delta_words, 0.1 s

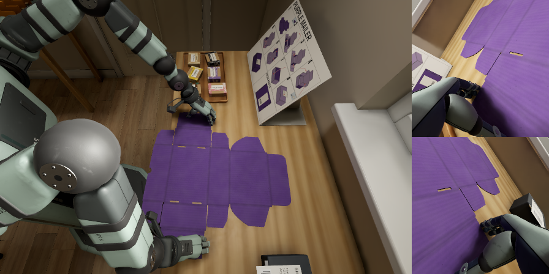R -52 678 8, -13 99 -2, 98 13 12, 81, tips 13 -10 103, 18 89 104, 4 88 106, -11 90 102. L -24 677 447, -13 99 3, -96 -14 23, 81, tips 13 10 103, 18 -89 104, 3 -88 106, -11 -90 102. Base. Camera 1476, 0 88 48, 100 0 0

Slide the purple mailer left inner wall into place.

R left 12 down 2 near 1 ccw 2 tipleft 1t500500500i500500500m500496500 L left 27 down 2 ccw 2 tipleft 1t500500500i500500500m501501500 B500500500
